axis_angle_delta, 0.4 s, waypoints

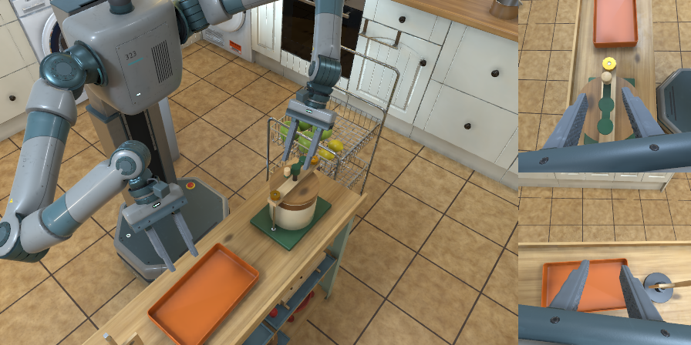R 615 -346 279, 54 -10 -84, -19 -98 0, 50. L 631 78 274, 8 -49 -87, -99 -15 0, 56. Base. Camera 1048 -582 1090, -43 51 -75, 77 64 0

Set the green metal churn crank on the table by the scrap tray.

right position: 0.0 0.0 0.0
left position: -0.1 0.2 -4.1; rotation: 0.00 -0.02 1.00 0.5
base: 0.0 0.0 0.0
